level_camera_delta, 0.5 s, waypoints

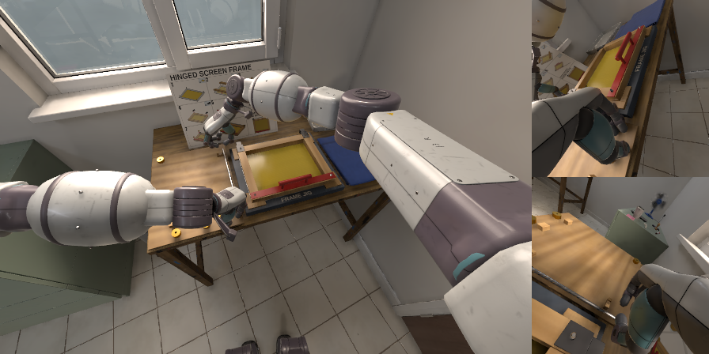R -191 602 613, 0 100 0, -96 0 -30, 6, tips 24 39 133, 26 77 135, 8 54 93. L -111 612 287, -12 99 -3, -47 -8 -88, 18, tips 21 -37 154, 33 -74 153, 10 -79 155. Base. Head -8 54. Camera 641, 0 80 59, 100 0 0

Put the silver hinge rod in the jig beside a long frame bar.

R500500501500500500501t500500500i500500500m500500500 L497493508500499501505t500500500i501490502m500500500 B500499500 E500500
